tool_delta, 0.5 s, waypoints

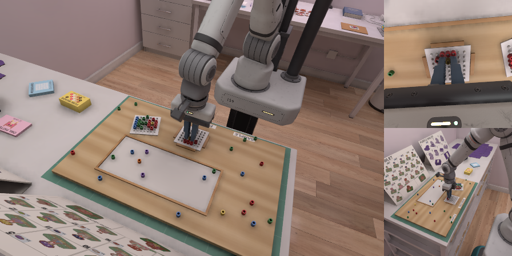R 35 485 477, 0 100 1, -93 0 37, 9. Camera 528, 6 69 72, 100 -8 0

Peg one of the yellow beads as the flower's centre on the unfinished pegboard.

R502499502500501500515
